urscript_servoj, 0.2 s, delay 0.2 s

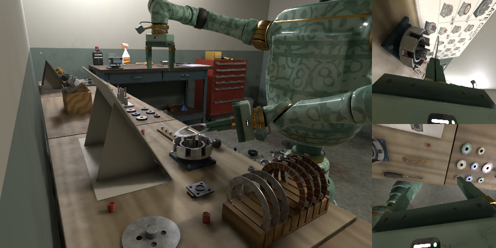R joints 124 58 -113 92 -112 109 -25, 501 -367 261, 0 0 -100, 36 -93 1, 110. L joints 75 30 -110 114 -12 -60 29, 496 -19 113, 75 -61 -25, 19 -16 97, 1. Torso joints 330. Base. Camera 907 526 342, -49 -82 -31, -86 51 2
servoj([2.1637, 1.0114, -1.9687, 1.6079, -1.9483, 1.9040, -0.4297]) # right
rq_move(0) # right
servoj([1.3136, 0.5279, -1.9235, 1.9837, -0.2111, -1.0462, 0.5030]) # left
rq_move(253) # left
set_torso([0.330])
set_base([0.000, 0.000, 0.0000])

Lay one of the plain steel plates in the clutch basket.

servoj([1.2873, 0.5257, -1.9285, 1.9528, -0.2574, -1.0251, 0.5180]) # left
rq_move(255) # left
set_base([0.000, 0.000, -0.0001])
